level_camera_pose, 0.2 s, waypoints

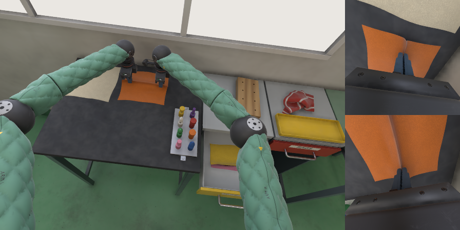R -3 820 677, 0 100 0, 9 0 100, 2. L -171 820 696, 0 100 0, 9 0 100, 2. Base. Camera 1709, 6 86 51, 100 -7 0
R499705419500600500509500600002 L457705424500600500509500600002 B500500500

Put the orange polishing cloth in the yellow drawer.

R499697419500600500509500600000 L457697424500600500509500600000
